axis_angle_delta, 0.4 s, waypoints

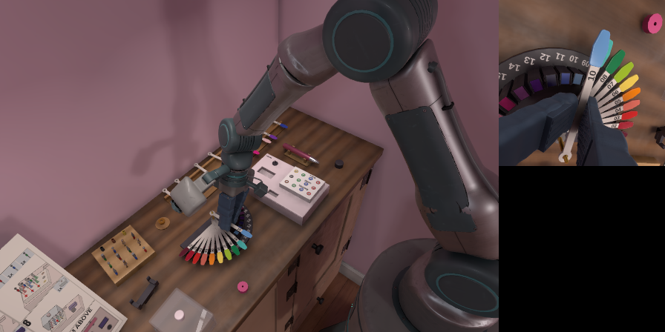R 500 131 63, -4 36 -93, -10 93 36, 7. Camera 112 413 768, 49 -48 -73, -74 -67 -6

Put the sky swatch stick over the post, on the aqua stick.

position: 0.0 0.0 -0.7; rotation: 0.83 0.55 0.02 0.5; gripper: 0.4
